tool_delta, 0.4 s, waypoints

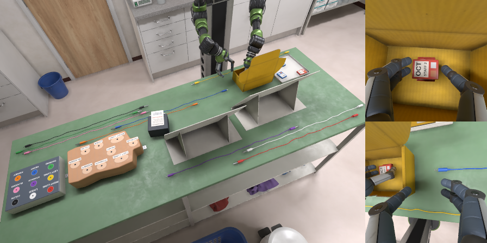R 203 964 1087, 30 91 -28, -90 16 -41, 60, tips 0 -39 146, 12 38 146, -12 38 147. L 392 1042 1093, 26 86 -44, -93 10 -35, 60, tips 0 40 145, 12 -37 147, -12 -39 147. Base. Camera 1078, -8 81 59, 100 9 0

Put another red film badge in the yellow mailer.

R500500500500500500501t500500500i500500500m500501500 L510497483500504500501t500501500i500499500m500501500 B500500500
